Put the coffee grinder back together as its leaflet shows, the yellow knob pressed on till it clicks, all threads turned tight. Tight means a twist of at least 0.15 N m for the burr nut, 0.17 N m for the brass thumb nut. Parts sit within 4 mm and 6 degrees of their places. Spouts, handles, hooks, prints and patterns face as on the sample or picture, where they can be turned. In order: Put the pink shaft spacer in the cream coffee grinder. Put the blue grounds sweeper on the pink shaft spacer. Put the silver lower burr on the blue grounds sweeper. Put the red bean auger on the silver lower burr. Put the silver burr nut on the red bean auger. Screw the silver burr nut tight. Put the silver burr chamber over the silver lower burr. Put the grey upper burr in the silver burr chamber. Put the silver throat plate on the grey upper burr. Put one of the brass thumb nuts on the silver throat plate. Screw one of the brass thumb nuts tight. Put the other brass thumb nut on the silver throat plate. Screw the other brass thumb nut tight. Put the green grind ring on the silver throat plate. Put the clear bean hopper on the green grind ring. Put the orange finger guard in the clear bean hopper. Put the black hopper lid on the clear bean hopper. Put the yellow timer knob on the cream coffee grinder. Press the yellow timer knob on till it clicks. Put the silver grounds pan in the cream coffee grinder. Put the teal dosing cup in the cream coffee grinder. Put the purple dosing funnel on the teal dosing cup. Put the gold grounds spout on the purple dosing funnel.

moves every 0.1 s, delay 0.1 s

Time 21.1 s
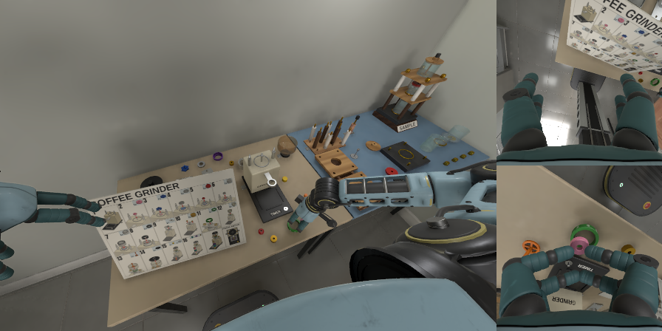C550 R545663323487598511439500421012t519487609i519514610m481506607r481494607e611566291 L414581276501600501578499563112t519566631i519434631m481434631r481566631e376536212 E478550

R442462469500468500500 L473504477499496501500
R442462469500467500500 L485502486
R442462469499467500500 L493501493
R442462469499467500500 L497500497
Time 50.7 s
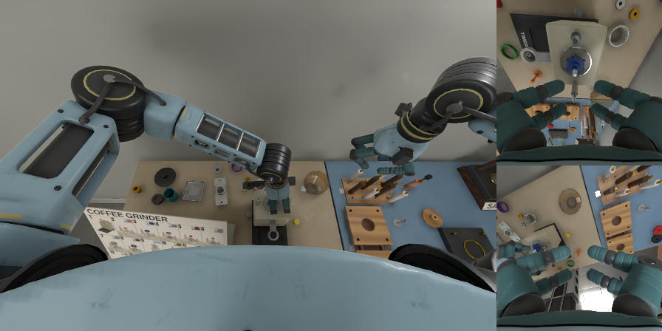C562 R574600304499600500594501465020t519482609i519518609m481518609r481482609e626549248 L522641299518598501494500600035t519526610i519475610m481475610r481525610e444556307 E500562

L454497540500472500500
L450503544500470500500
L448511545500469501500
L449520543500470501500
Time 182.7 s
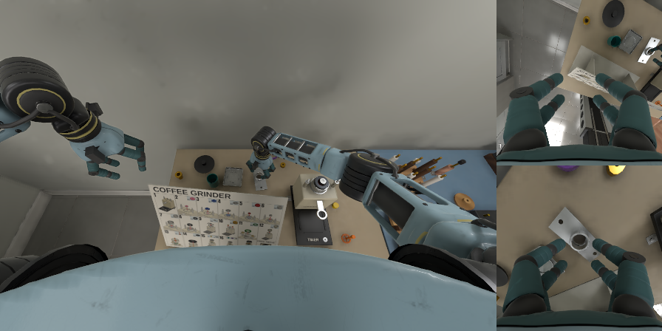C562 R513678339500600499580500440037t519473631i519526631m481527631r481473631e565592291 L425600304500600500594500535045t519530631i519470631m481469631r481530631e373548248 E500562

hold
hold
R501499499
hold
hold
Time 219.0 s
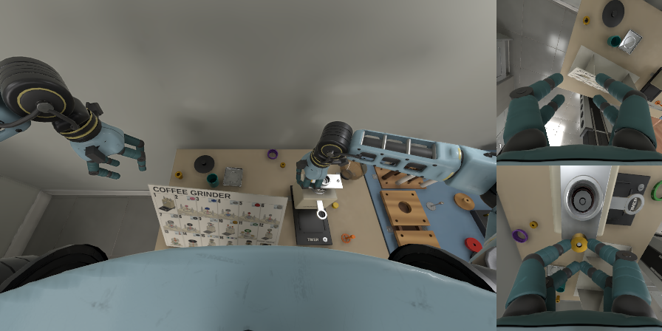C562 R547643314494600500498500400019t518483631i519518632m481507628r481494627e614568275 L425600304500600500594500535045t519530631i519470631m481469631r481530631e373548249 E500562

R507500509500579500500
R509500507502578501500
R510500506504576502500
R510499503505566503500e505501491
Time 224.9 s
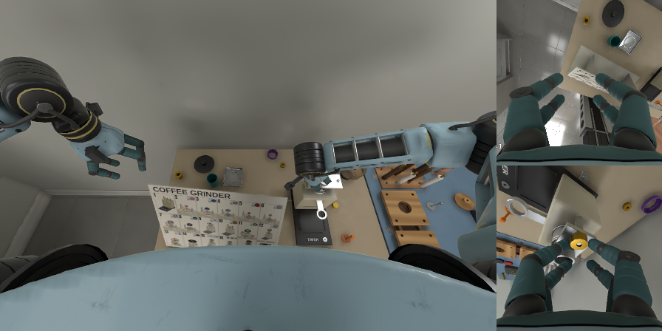C562 R555641316537590523446500584022t518482631i519519631m481517631r481482631e603560291 L425600304500600500594500535045t519530631i519470631m481469631r481530631e373548249 E500562

Rr500505500
Rt500505498i500494498m500497499r500502499
Rt500510497i500488496m500492497r500507497
Rt500513496i500482494m500487494r500512494
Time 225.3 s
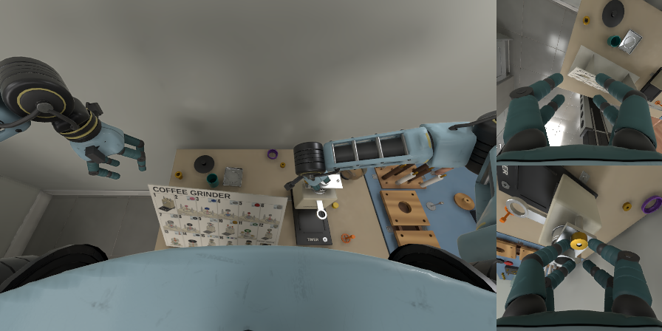C562 R555641316537590523446500584022t518481631i519520631m481513631r481487631e603560291 L425600304500600500594500535045t519530631i519470631m481469631r481530631e373548249 E500562

Rt500513495i500482493m500487494r500512494
Rt500512496m500492496r500508497
R500499499501501500500
R500499499501504500500
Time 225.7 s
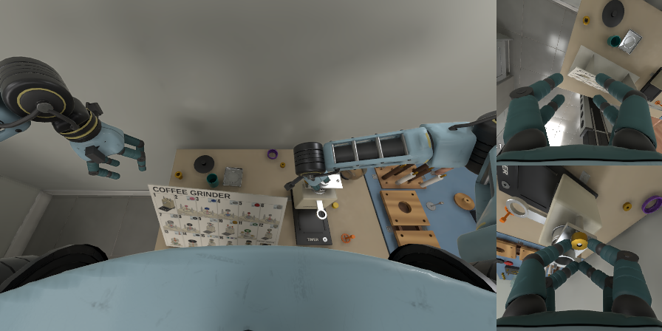C562 R555642316537590523446500584019t518483631i519518631m481505628r481493628e603560291 L425600304500600500594500535045t519530631i519470631m481469631r481530631e373548249 E500562

R501499498501511500500r500506497
R501500497500529500500
R501500496500548499500
R501500494500563499500
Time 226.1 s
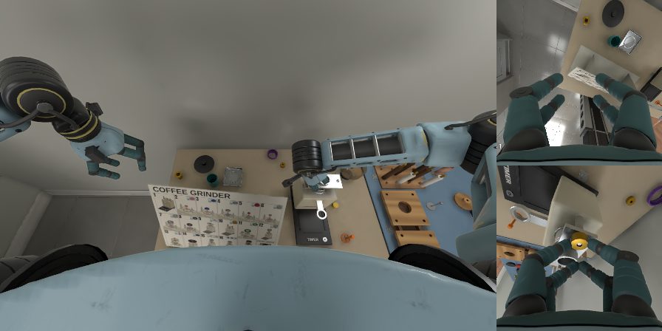C562 R555642315540590517461500592019t518483631i519518631m481505628r481493628e602560291 L425600304500600500594500535045t519530631i519470631m481469631r481530631e373548249 E500562

R500499493500571499500
R499500493501575503500
R499500492503576507500
R499501492508575512500
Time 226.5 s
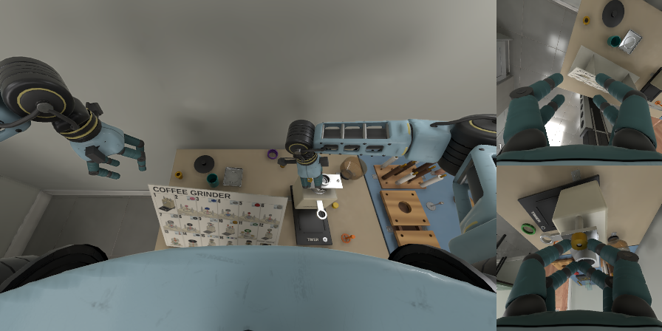C562 R555642312541590486533500594019t518483631i519518631m481505628r481493628e599565293 L425600304500600500594500535045t519530631i519470631m481469631r481530631e373548249 E500562

R498502491513574514500
R496502492517574512500
R494502493518575509500e531498466
R492502495517576505500e525497471
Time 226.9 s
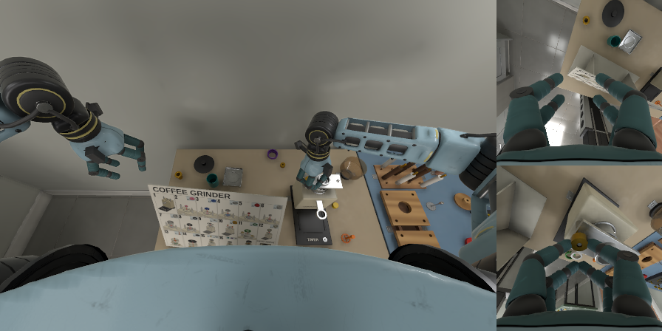C562 R553642310512597478590499543019t518483631i519518631m481505628r481493628e607567284 L425600304500600500594500535045t519530631i519470631m481469631r481530631e372548249 E500562

R491502497516576502500
R490502500513577499500
R490502502509577497500
R491501505505577498500
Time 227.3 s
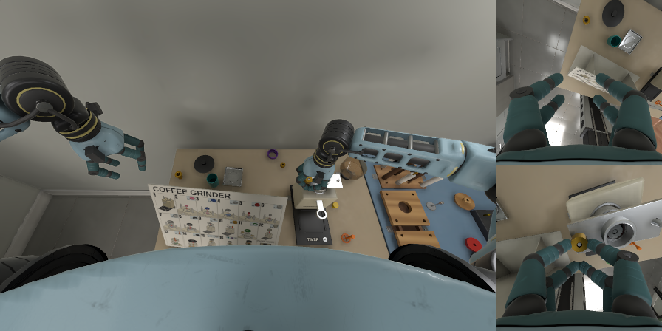C562 R550643310497600491593499464019t518483631i519518631m481505628r481493628e614566276 L425600304500600500594500535045t519530631i519470631m481469631r481530631e373548249 E500562

R493501507503578498500
R495501509501578499500
R497500510500578500500e498505500
R499500510500578500500
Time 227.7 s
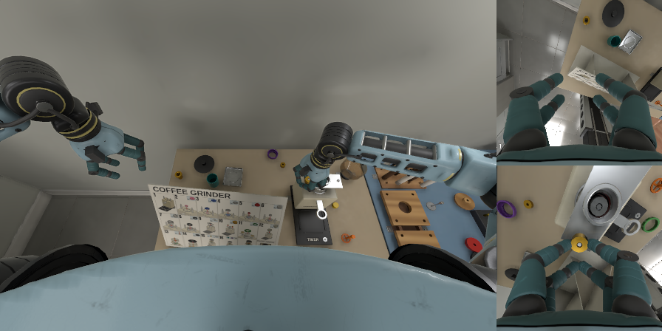C562 R547643312495600498537500407019t518483631i519518631m481505628r481493628e614569275 L425600304500600500594500535045t519530631i519470631m481469631r481530631e373548249 E500562

R502500510500578500500
R504500510500578500500
R506500509500578500500
R508500507502578502500
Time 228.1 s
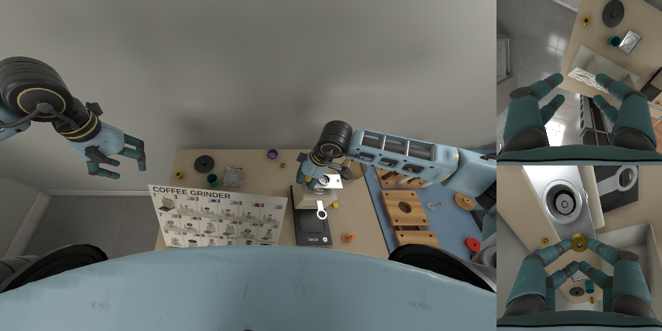C562 R548643316495600502457500410019t518483631i519518631m481505628r481493628e613570275 L425600304500600500594500535045t519530631i519470631m481469631r481530631e373548249 E500562

R510499506504576503500e504502492
R509499503505566503500
R508499501506553503500
R505499500505534502500
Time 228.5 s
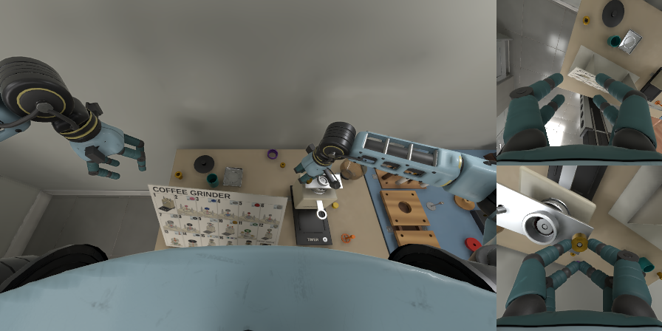C562 R550643318497600509406500465019t518483631i519518631m481505628r481493628e614572272 L425600304500600500594500535045t519530631i519470631m481469631r481530631e373548249 E500562

hold
hold
hold
hold
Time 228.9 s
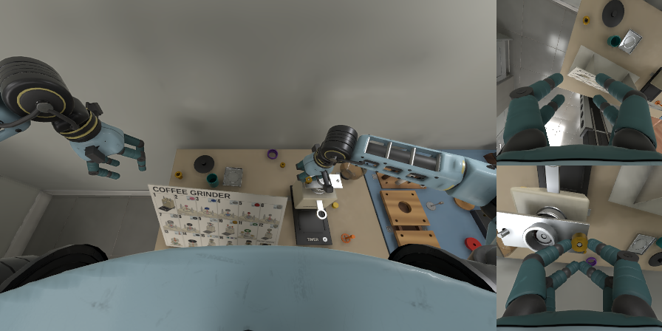C562 R551643318498599513401500487019t518483631i519518631m481505628r481493628e615572271 L425600304500600500594500535045t519530631i519470631m481469631r481530631e373548249 E500562

hold
Rt500509497i500486496m500495498r500505498
Rt500503499i500495499m500498499r500502499
Rt500499500i500501500m500501500r500499500
Rt500497500i500503500m500503500r500497500
Rt500495500i500505500m500505500r500495500
hold
Rt500498500i500501500m500508501r500493501
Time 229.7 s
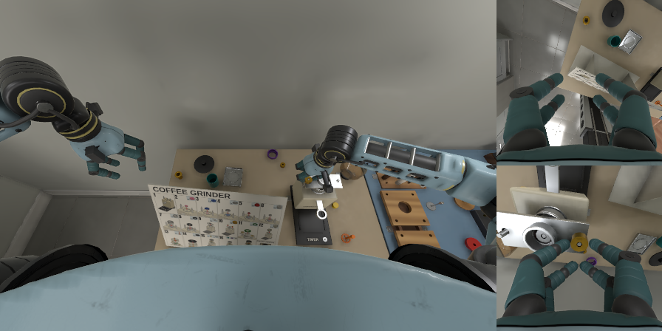C562 R551643318498599513401500487028t518479631i519522631m481509628r481489628e615572271 L425600304500600500594500535045t519530631i519470631m481469631r481530631e373548249 E500562

Ri500498500m500508502r500494502
Rm500506501
R501499499
R501497499500497500500r500499500
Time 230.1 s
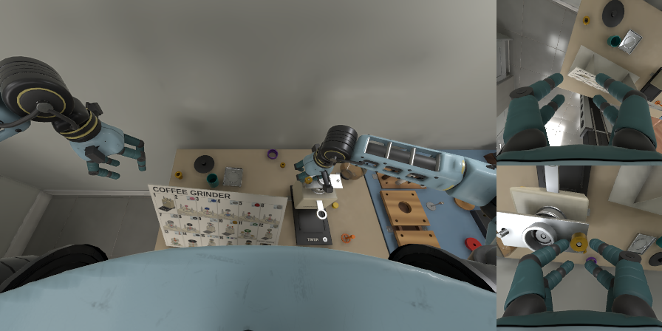C562 R551643318498599513401500487027t518478631i519522631m481517629r481483630e615572271 L425600304500600500594500535045t519530631i519470631m481469631r481530631e373548249 E500562

R499494498499485500500
R496492498498469499500
R493494496496451498500m500502501r500498501
R492497495495438497500i500501500m500503501r500497501
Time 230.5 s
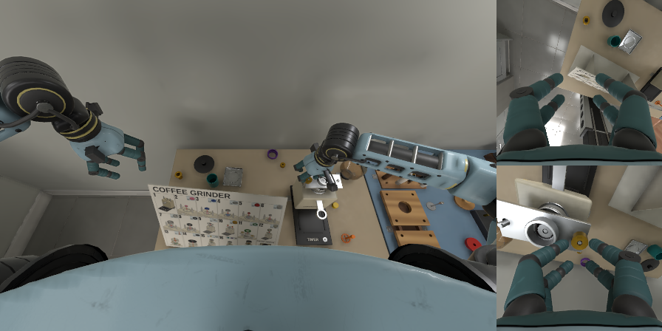C562 R550642318496599511405500469027t518478631i519521631m481517629r481483630e615571271 L425600304500600500594500535045t519530631i519470631m481469631r481530631e373548249 E500562

R492499493496429497500m500503501r500496501
R493500492497425497500m500503501
R495500490499423498500e497493508
R496499488500422498500
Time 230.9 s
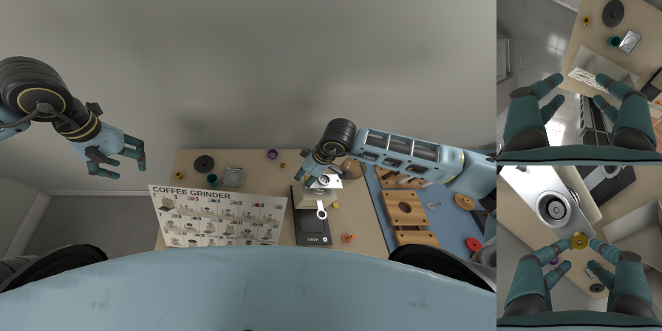C562 R548641316494600503450500413028t518478631i519522631m481521631r481479631e614570273 L425600304500600500594500535045t519530631i519470631m481469631r481530631e373548249 E500562

R499499487500422499500
R501499487500422500500
R504500488500422500500
R506500489500422501500
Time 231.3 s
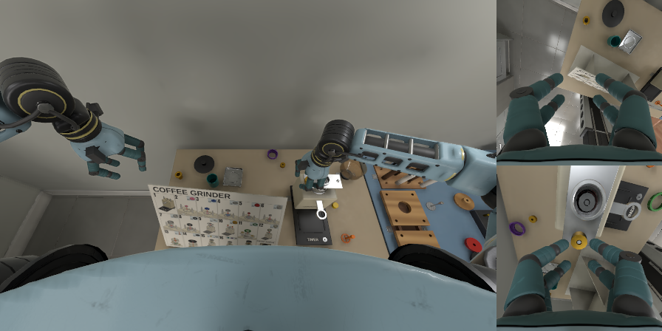C562 R547641312495600498530500405028t518478631i519522631m481521631r481479631e614569275 L425601304500600500594500535045t519530631i519470631m481469631r481530631e373548249 E500562

R509499491498422502500
R510499493495423503500
R511498496491423503500r500499500e496493510
R511498499488424502500e490495517
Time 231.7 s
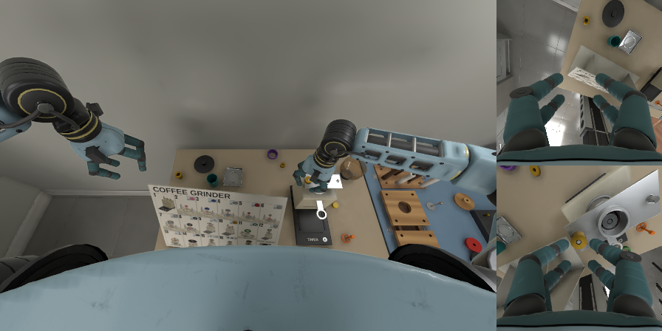C562 R550641310497600492590500457028t518478631i519522631m481521631r481479631e614567275 L425601304500600500594500535045t519530631i519470631m481469631r481530631e373548249 E500562

R510497501485424500500e484496524
R509496503483424497500
R506496505482425493500
R505496506481426488500
